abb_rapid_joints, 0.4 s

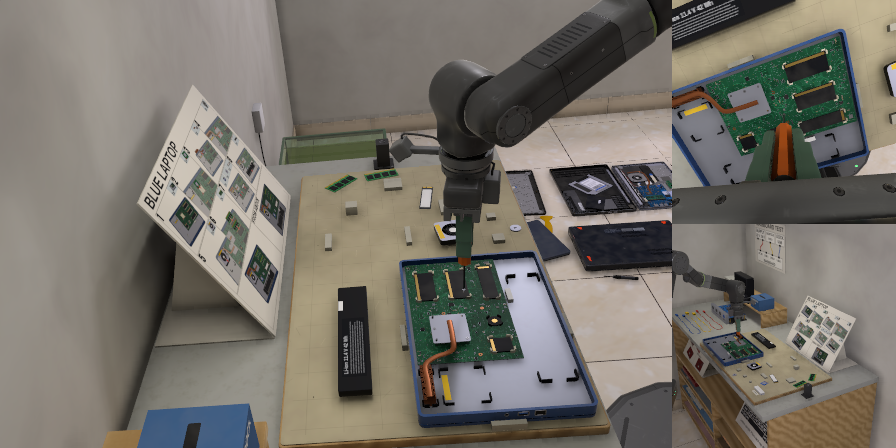R joints -50 39 73 0 68 -142, 462 379 153, 1 0 -100, 21 -98 0, 17. Torso joints 473. Base. Camera 226 1138 724, 42 -72 -55, -89 -44 -10
MoveAbsJ [-50.1,38.9,73.2,-0.2,67.5,-142.2], vmax, fine, tool0;
g_MoveTo 16.7;
Set_torso [473.3];
Set_base [0.0,0.0,0.0];

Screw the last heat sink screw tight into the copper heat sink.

MoveAbsJ [-52.3,41.8,70.8,0.0,67.6,-151.5], vmax, fine, tool0;
g_MoveTo 0.2;
Set_base [-0.1,0.1,0.0];
